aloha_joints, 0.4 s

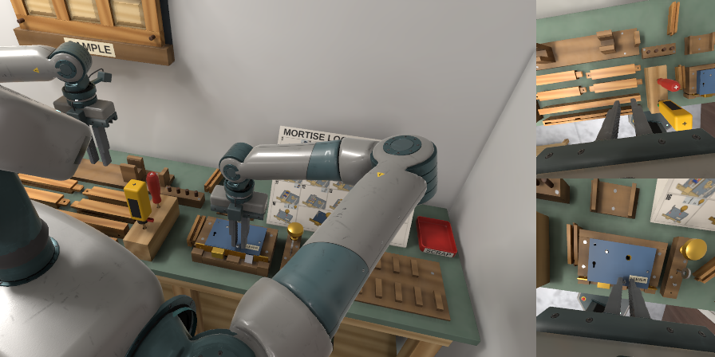R joints 101 16 -109 115 93 -71 81, 481 -7 82, 0 0 -100, 28 -96 0, 14. L joints 129 72 -116 129 -74 92 71, 426 386 231, -1 0 -100, 28 -96 0, 24. Torso joints 688. Base. Camera -41 -332 805, 69 34 -64, 47 -88 5
[2.248, 1.264, -2.020, 2.253, -1.290, 1.607, 1.232, 0.19, 1.756, 0.282, -1.908, 2.013, 1.615, -1.238, 1.406, 0.11, 0.688, 0.000, 0.000, 0.000]

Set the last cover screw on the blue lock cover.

[2.248, 1.264, -2.020, 2.253, -1.290, 1.608, 1.232, 0.19, 1.782, 0.471, -1.943, 2.051, 1.616, -1.242, 1.249, 0.16, 0.688, 0.000, 0.000, 0.000]
